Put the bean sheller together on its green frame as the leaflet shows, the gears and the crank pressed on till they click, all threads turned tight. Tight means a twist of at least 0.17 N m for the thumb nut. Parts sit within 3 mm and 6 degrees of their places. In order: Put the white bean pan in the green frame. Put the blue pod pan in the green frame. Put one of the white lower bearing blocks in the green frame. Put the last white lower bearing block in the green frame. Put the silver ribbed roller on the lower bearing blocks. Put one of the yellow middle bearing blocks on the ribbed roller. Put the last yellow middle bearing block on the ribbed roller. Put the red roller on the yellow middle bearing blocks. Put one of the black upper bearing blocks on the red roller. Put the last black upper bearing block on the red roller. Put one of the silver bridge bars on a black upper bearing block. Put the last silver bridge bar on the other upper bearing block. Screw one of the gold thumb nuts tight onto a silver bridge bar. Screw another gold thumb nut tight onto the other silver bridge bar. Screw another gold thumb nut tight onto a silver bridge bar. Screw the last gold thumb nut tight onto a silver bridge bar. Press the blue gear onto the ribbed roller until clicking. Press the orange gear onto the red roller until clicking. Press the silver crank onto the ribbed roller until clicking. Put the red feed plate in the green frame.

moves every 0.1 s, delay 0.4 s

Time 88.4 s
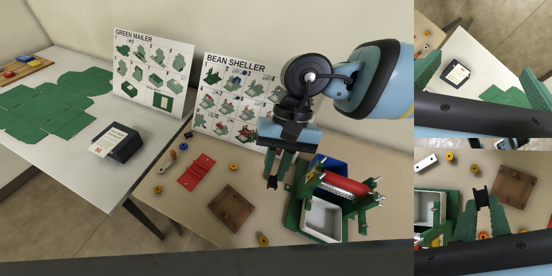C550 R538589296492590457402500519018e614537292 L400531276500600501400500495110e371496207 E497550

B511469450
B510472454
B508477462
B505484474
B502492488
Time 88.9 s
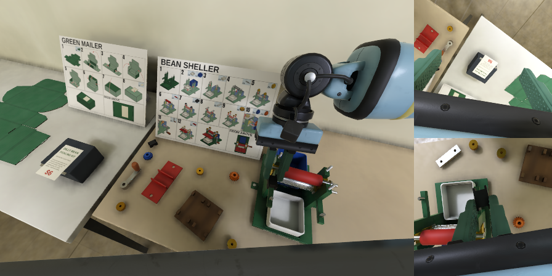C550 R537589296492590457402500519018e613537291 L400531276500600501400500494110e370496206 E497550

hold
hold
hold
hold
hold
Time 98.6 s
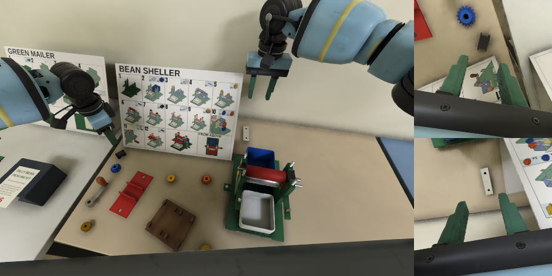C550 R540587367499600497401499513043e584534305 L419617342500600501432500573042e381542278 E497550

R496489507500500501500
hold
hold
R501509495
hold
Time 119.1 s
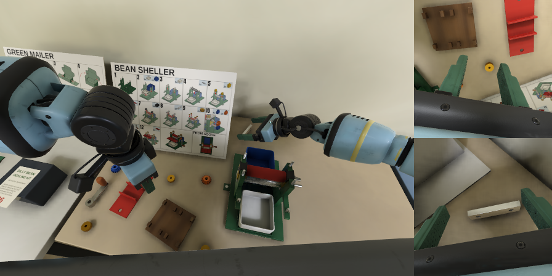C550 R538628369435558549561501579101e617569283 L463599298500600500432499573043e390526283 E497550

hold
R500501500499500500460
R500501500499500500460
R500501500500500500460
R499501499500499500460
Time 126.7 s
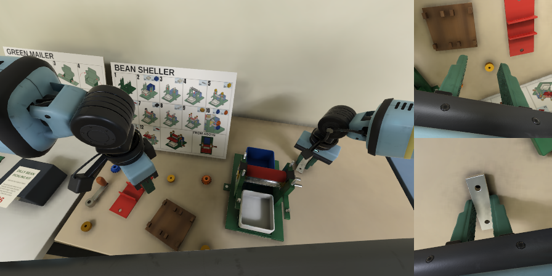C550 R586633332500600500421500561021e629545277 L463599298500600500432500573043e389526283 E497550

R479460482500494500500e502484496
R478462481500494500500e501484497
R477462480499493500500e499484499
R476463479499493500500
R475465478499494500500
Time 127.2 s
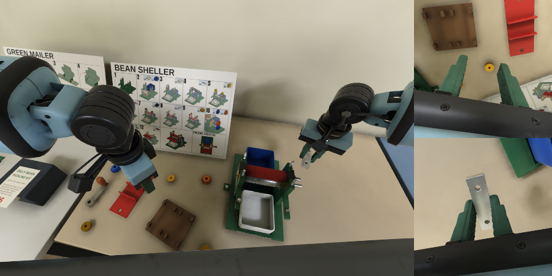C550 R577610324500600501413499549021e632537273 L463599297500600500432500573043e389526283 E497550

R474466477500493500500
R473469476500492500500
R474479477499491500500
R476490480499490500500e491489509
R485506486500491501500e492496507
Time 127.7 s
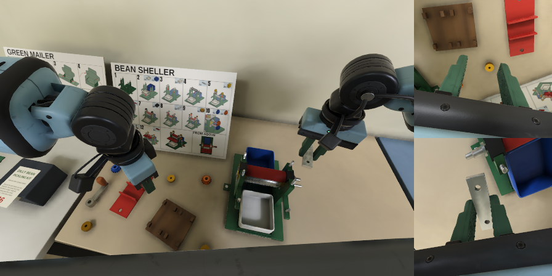C550 R562589311500600501407500536021e630530274 L463600298500600500432500573043e390526284 E497550

R493516493500493501500
R498513497
R499505499
hold
hold
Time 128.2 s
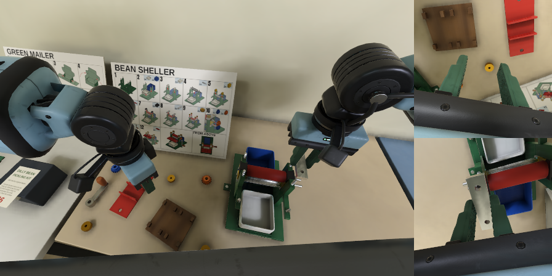C550 R554588303500600500402500522021e626526278 L463599298500600500432500573043e390526284 E497550

R500504501
R501508501
R501510500
R500511500
R499515500
R500517500
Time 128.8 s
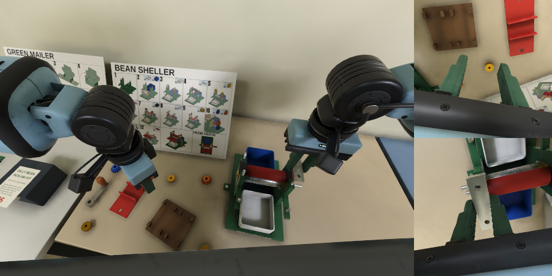C550 R553591303500600500402500521021e626528279 L463599298500600500432499573043e390526284 E497550

R500511500
R500504500
hold
hold
R500500500499499500511
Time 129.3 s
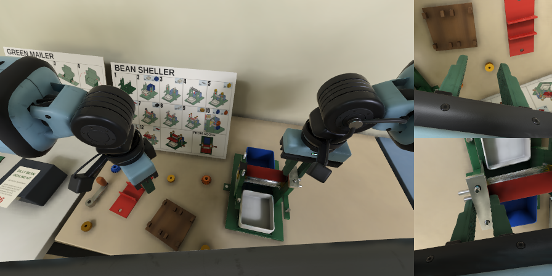C550 R553599303500600500402500521021e626531279 L463599298500600500432500573043e390526283 E497550

hold
R500501500500500500500
hold
R501494500500499500500 L506503497500503500500
R502483500500497500500 L517508493500508500500
R507480500500493500509 L527513489500510500500
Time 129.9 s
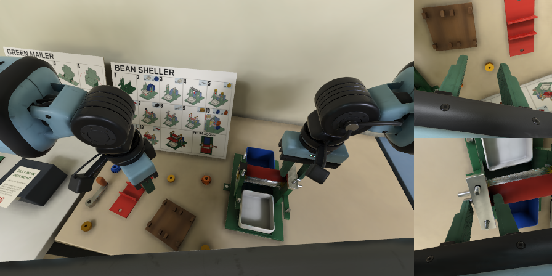C550 R553599303500600499402500520032e626531280 L463599298500600500432500573043e390526284 E497550

R516485500500488500500 L535517486500509499500
R521493500500486500513e514499482 L538519485500508499500
R520499500500485500500 L539519484500507500500e542509520
R513501500500488500500 L539519484500507500500e544509518
R506501500 L539518485500507499500e545512514
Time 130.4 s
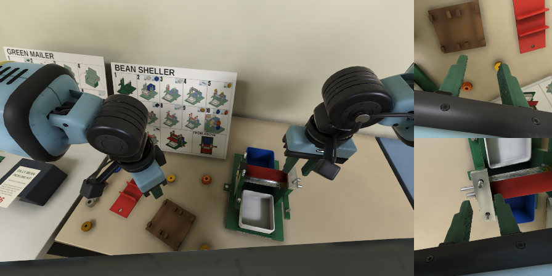C550 R556592303500600500401500513040e629530276 L472604294500600500441499581043e400529290 E497550

R501501500 L538519484499507499500e544515511
L539518485500508499500
L536518485500509499500
L530514488500511499500
L520509492500509500500
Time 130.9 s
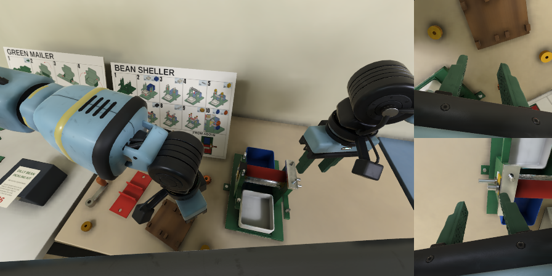C550 R563592303500600500400500494046e632530271 L493614286500600500452500588043e424535300 E497550

L508504497500504500500
hold
L499500500
hold
B498498500
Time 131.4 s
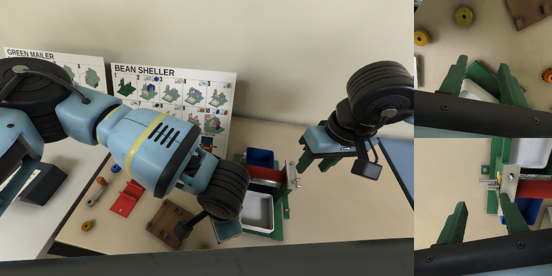C550 R563592303500600500400500494046e632530271 L509622279501600500467501595043e439541301 E497550

B494493500
B487486501
B480478501
B475473501
B473469501
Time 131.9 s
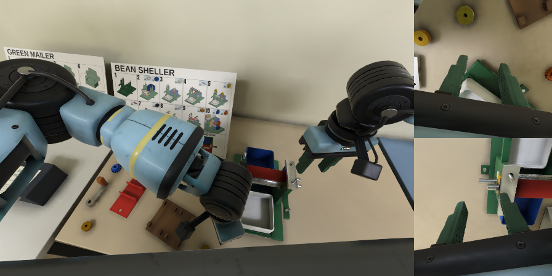C550 R563592303500600500400500494046e633530270 L509622279501600499467501594043e440541301 E497550

B472468501
B472469501
B474472501
B479477501
B485483501
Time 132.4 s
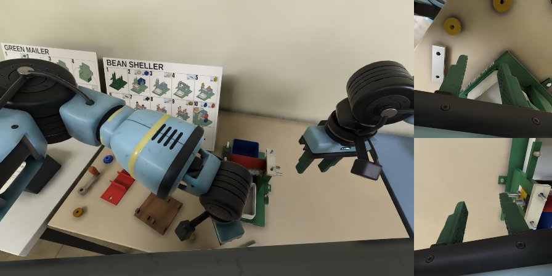C550 R563592303500600500400500494046e634530270 L509622279501600500467501594043e441541300 E497550

B491490501
hold
hold
L499511501 B500500500
L500521501
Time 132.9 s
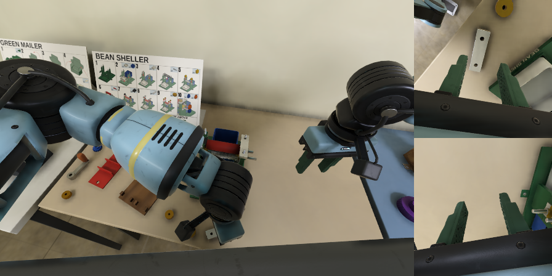C550 R563592303500600500400500494046e632531271 L509622279501600500467501594043e438541302 E497550

L501524499500500499500
L501523500
L500523501
L500519500
L500511500
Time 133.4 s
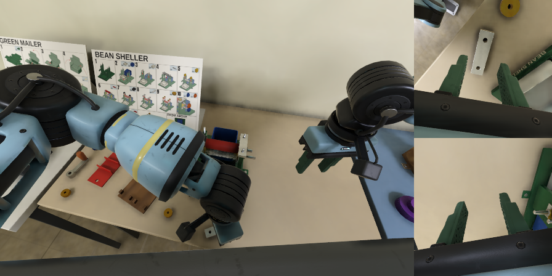C550 R563592303500600500400500494046e632530271 L509628279501600499467501594043e439546301 E497550

hold
hold
L500500500500501500460
L500500500500501500460
L500500500500500500462
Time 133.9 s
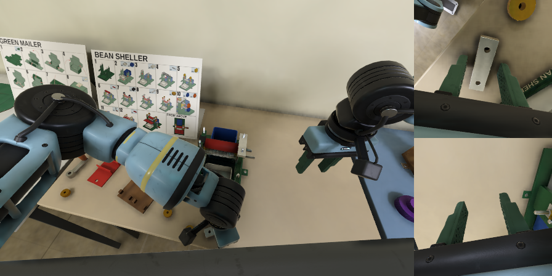C550 R563592303500600500400500494046e632530271 L509637279502600500467501594043e440552301 E497550

hold
hold
hold
L500485502500495500500
L499469505500490500500e494479502
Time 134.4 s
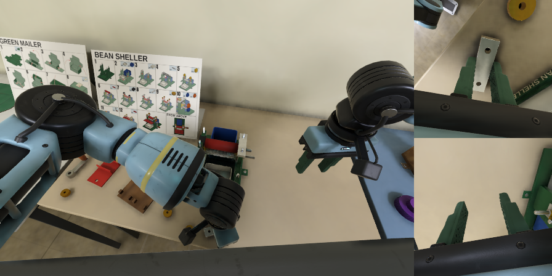C550 R563592303500600500400500494046e632530271 L509637279502600500468501595021e440552301 E497550

L497461512500487500500e489473501
L495459519499484500500e484475500
L494459526499484500500
L493462530500485501500
L493462534500485501500
L493465535500485500500
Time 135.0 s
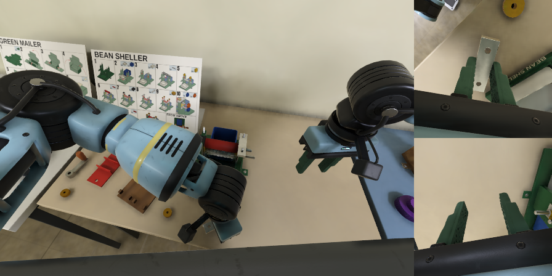C550 R563592303500600500400500494046e632530271 L508621285502600499450502587021e435542301 E497550

L492467536500486500500
L492469538500486500500e491483496
L492471540500485500500e493483496
L492473541501484500500
L491478540501483500500
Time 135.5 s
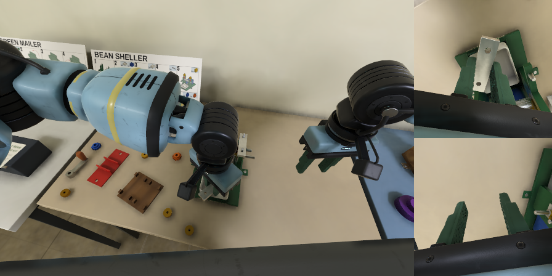C550 R563592303500600500400500494046e632530271 L504603301502600499429502571021e427531300 E497550

L492482538500483500500
L493490533500483500500
L495498526501483500500
L497508516501485500500
L498514508500488500500
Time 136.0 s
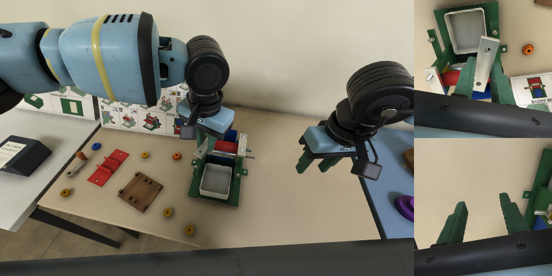C550 R563592303500600500400500494046e632530271 L498589323502600500411502546021e425526299 E497550

L499511504500493500500
hold
L500500500
hold
hold
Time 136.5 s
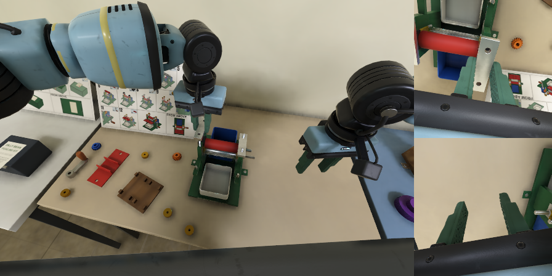C550 R563592303500600500400500494046e632530271 L496591333502600500402502521021e427529299 E497550

L500504499e501498500
L500508499
L501510499
L500512499
L500515500
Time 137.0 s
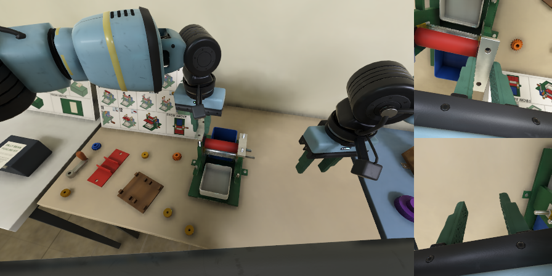C550 R563592303500600500400500494046e632530271 L496591333502600500402502520021e427528299 E497550

L500517500
L500512500
hold
hold
hold
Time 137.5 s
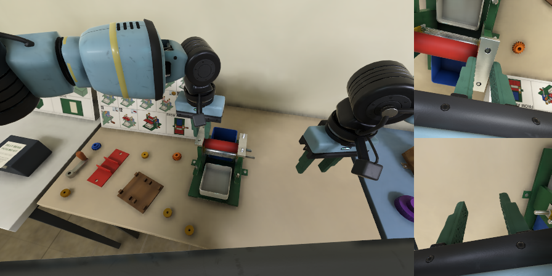C550 R563592303500600500400500494046e632530271 L496598333502600500402502520021e427532300 E497550

hold
L500501500500499500511
hold
L500501500500500500500
hold
R493502498500496500500 L500490500
R482507494500489500500 L500474500
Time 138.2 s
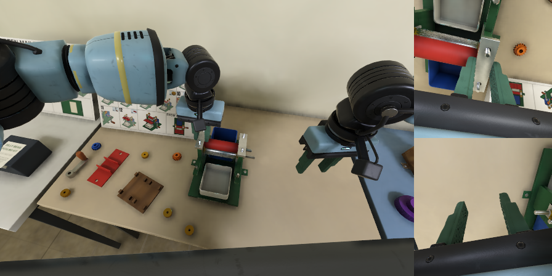C550 R563592303500600500400500494046e632530271 L496600333502600500402502520030e427533300 E497550

R469512490500485500500 L500461500e500477496
R459515486500485500500 L500454500
R453517484500487500500 L498458500500495500500
R452518485500489501500e457501538 L494470501500485500500
R452517485500490501500e455501535 L484486503500476500503
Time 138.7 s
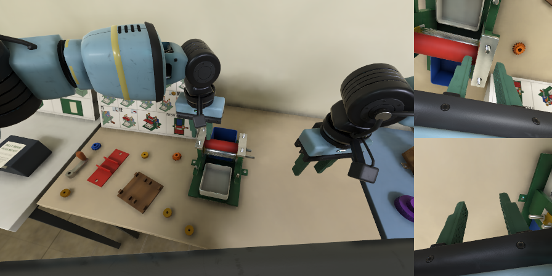C550 R555595301500600500402500480046e628530277 L496591333502600500402502520032e426527299 E497550

R453517484500490500500e451505533 L473504505500470500500
R452517484500491500500e448509530 L465518506500470500504
R452518484500491501500e446512525 L461528506500473500500
R453517485500490501500e446511520 L461530506500476500500
R453517485500490501500 L462532506500478500500
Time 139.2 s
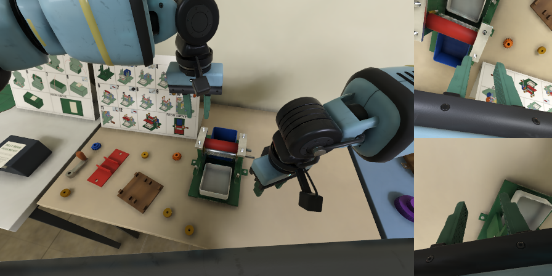C550 R532604293501600500408501461046e604532297 L491578334502600500400502494035e421520297 E497550

R453518484500490501500 L463534506500479500505
R452517484500488501500 L464533506500480500500
R457516485500486500500 L464535506500480500500e479514493
R466512489500484500500 L464534506500479500500e480513492
R478508493500487500500 L465534506500477500504e483515493
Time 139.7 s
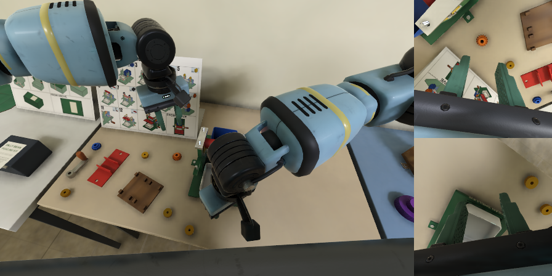C550 R504614284501600500418501443046e573539308 L468595337502600501417502444042e406527293 E497550

R491503497 L466534506500475500500e484516493
R498501500500499501500 L469531505500472500500e487515494
L476525504500469500500e490512495
L485514504500474500500e495506497
L494508501
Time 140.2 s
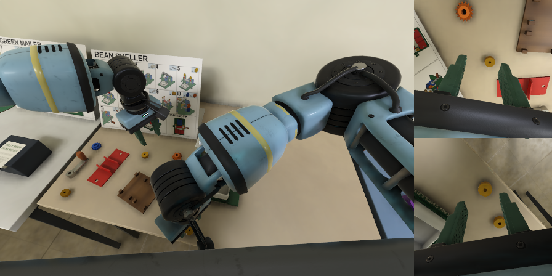C550 R488620278502600500432501427046e555544308 L451612340501600500444501417046e395536289 E497550

L499500500501497500500
hold
hold
hold
R501511500
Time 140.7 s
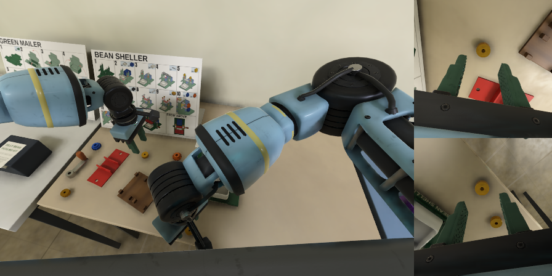C550 R488620278501600500432500426046e555544308 L441622341501600500480501402046e392539288 E497550

R501521500
R501525499
R500525500
R500523500
R500519500
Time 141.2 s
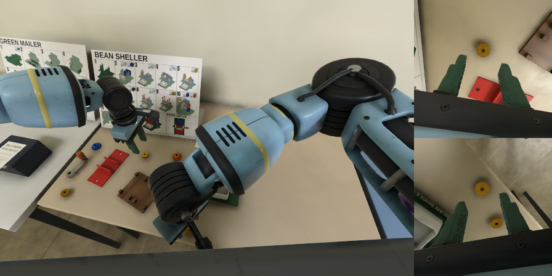C550 R488624278501600500432501427046e555547308 L441622341501600501480501402046e392539288 E497550

R500511500
hold
hold
R500500500501500500460
R500500500501500500460
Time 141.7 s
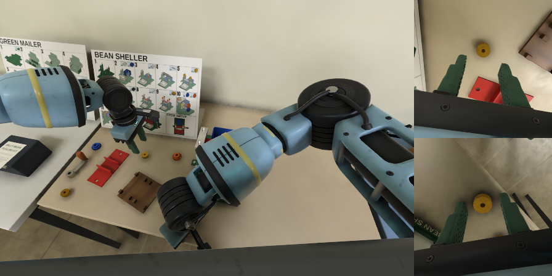C550 R488636278501600500432500427046e554553307 L441622341501600501480501402046e392539287 E497550

R500500500500500500463
hold
hold
hold
R503484504500498500500
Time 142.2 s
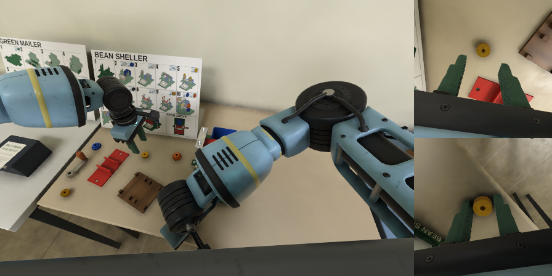C550 R488636278501600501432501427023e554553307 L441622341501600501480501402046e392539288 E497550

R507467509500496500500
R513460516500496500500e521468503
R519460520500496500500
R522460524500496500500
R523462526500497499500
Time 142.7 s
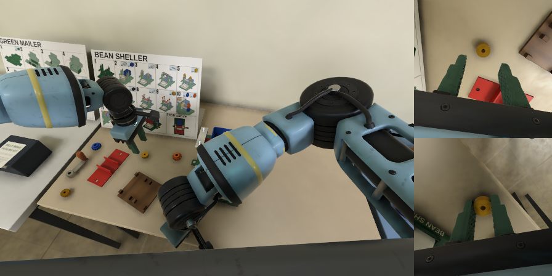C550 R490629280500600501434501425022e557548308 L441622341501600501480501402046e392539288 E497550

R523464528500497499500
R524466529500497500500
R526467530500497500500
R527468531500496500500
R527469531500496499500
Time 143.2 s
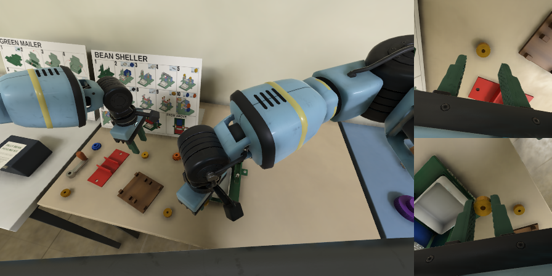C550 R503606295500600501440501420022e574533307 L441622341501600501480501402046e392539288 E497550

R527471532500496499500
R528478532500496500500e524491489
R527486530500495500500
R519499521500495500500
R509511511500496500500
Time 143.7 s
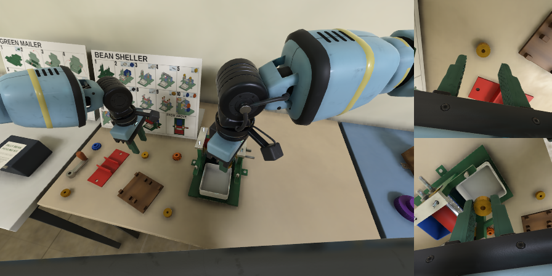C550 R517589312500600500446500416022e592526302 L441622341501600501480501402046e392539288 E497550

R503511505
R501504501
L500500500
hold
hold
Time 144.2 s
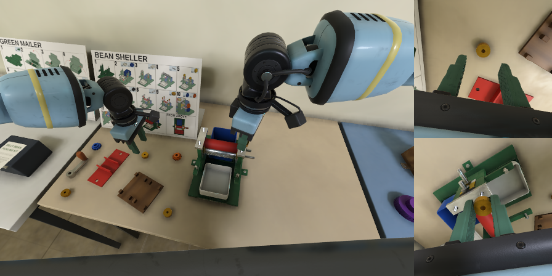C550 R524590320500600500452500412022e598527299 L441622341501600501480501402046e392539288 E497550

Re500510502
Re501520503
Re501524503
Re501523502
R500501500e500525502
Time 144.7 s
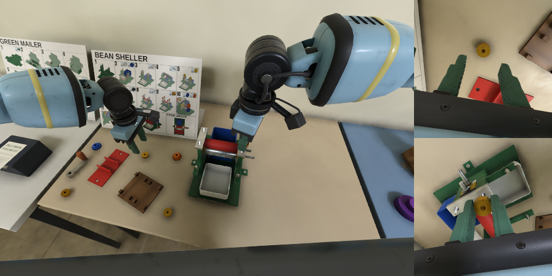C550 R524589320500600500452500412022e598529300 L441622341501600501480501402046e392539288 E497550

Re498521502
hold
hold
hold
hold
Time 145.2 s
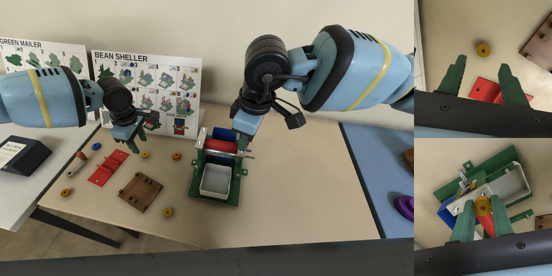C550 R524589319500600500452500412022e599541301 L441622341501600501480501402046e392539287 E497550

R501504500
R501508500
R500511500
R500510500
R500509500
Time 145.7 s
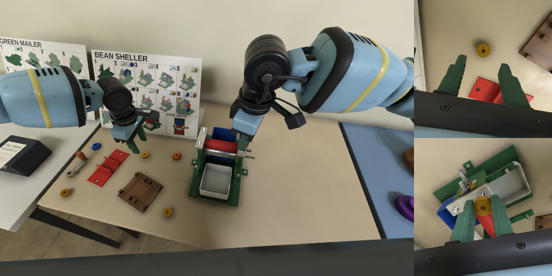C550 R524590320500600500452500412022e599542301 L441622341501600501480501402046e392539288 E497550

R500507500
R500504500
hold
hold
R500502500500524500500
